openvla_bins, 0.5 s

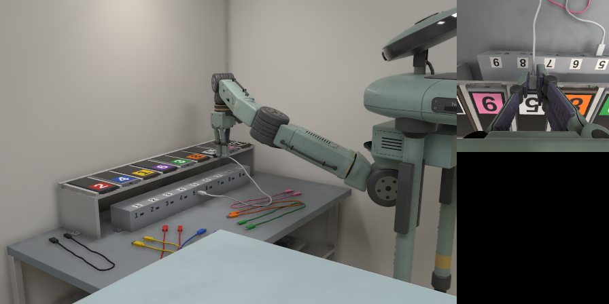R -16 -2 1804, 1 97 23, -60 19 -78, 12. Base. Camera 570, -2 -97 -23

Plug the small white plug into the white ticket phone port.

131 128 126 129 128 127 47 128 128 128
